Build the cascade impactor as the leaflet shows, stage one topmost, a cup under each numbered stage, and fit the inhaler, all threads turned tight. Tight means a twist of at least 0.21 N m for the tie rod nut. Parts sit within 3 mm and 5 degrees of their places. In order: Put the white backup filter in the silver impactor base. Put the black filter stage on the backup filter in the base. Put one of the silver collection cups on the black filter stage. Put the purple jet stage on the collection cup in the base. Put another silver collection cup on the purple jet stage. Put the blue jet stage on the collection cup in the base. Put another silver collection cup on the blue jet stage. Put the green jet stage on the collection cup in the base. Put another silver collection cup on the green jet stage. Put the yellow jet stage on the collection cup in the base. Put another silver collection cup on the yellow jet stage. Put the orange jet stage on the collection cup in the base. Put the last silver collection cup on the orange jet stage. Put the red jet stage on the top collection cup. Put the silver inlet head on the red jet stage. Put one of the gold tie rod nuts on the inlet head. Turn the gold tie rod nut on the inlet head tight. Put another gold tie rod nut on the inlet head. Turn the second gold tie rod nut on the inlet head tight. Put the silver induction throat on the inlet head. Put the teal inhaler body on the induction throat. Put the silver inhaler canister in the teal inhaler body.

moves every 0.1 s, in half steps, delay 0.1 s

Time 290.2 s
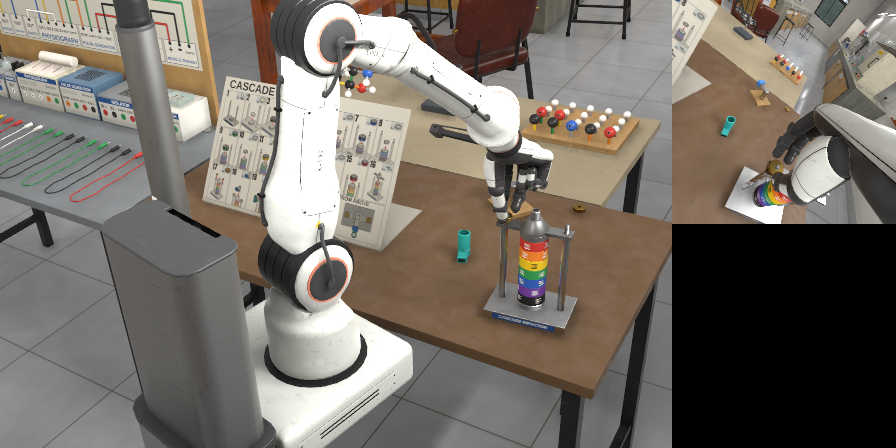C531 R570706604501600501553499585022t518545676i536588677m509590677r485561580l469559572e486587521

R519482541498504500500t502496500i499504500r500500505l501496504
R524506562500504500500t502494501i499505501m500503501r500498505l500498506
R523522574500504500500t502496501r500497509l502497506
R521534580500506500500m500502501l501499508
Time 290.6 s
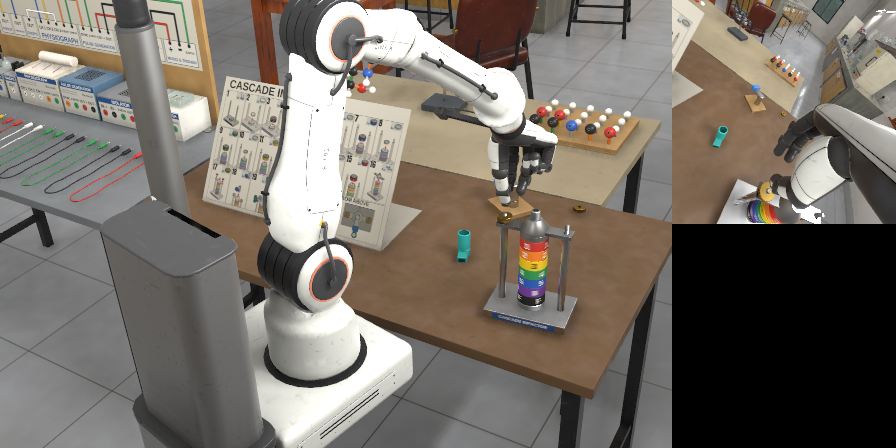C531 R575707616500600500555500583033t520539676i534593678m509593678r486559586l469556578e494589529

R519536575502506498500i499501500r500501505
R514530561502504498500r500500503l501500503
R509520545r500500503l501500502
R505510522504502498500r500499502
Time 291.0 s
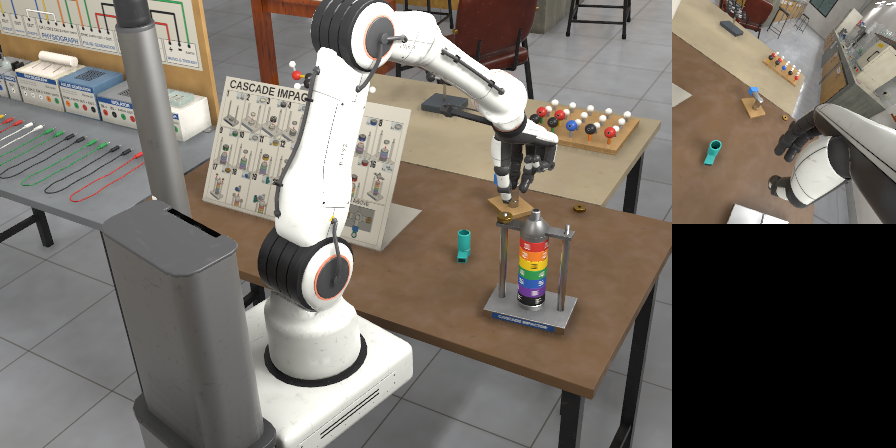C531 R579713630500600499558501582034t521538677i534594678m509594678r486558592l470555584e502594539

R500502504r500499502
R498498498502500498500
R498498498
hold
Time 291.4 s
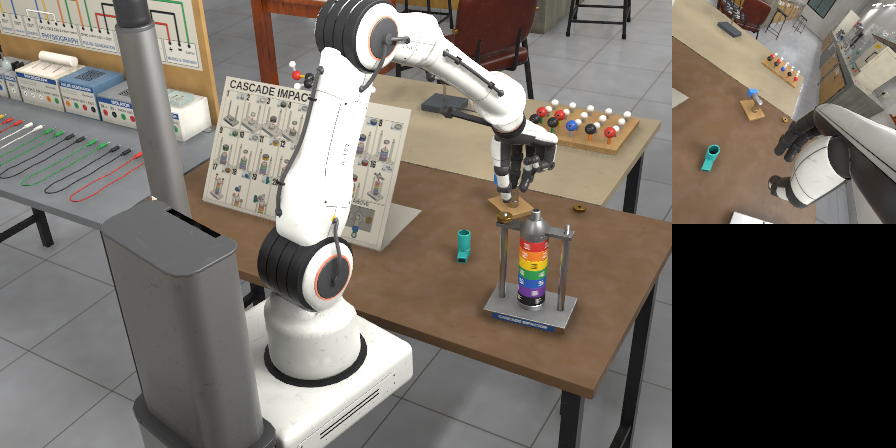C531 R579714631500600500558500581035t521538677i533594678m509594678r486557594l470555585e502594539

B501499500
B506494500
B516483500
B526472500
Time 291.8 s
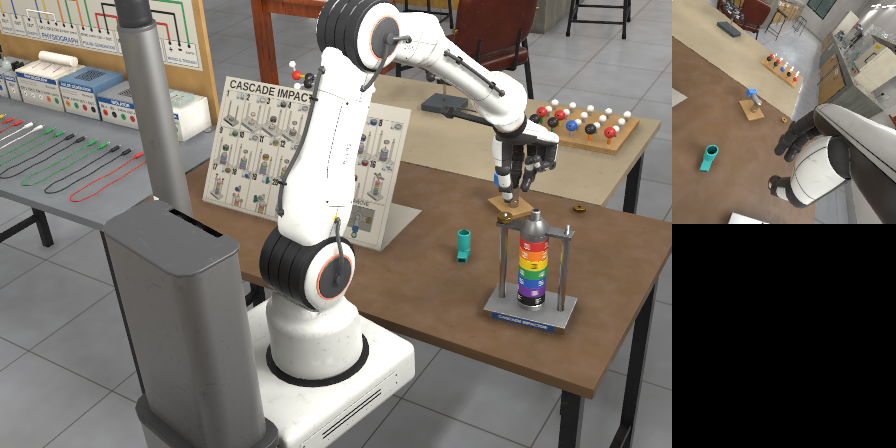C531 R583713631501600500558499581035t521538677i533594678m509594678r486557594l470555585e506594539

B533465499
B536462499
B535463500
B530469500
